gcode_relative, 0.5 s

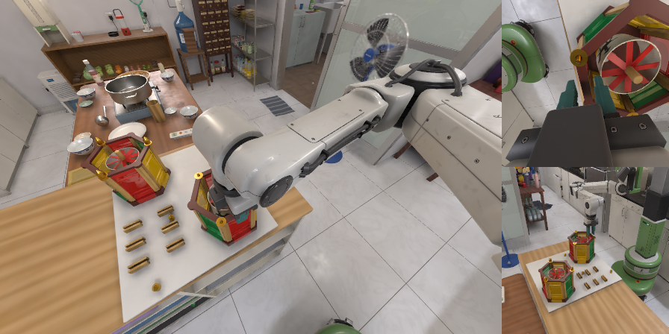R 671 103 1026, 0 0 -100, 100 2 0, 30. Base. Camera 508 158 1404, 54 -31 -78, -49 -87 0

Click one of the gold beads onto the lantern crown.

G91 G1 X-3.7 Y82.4 Z19.7
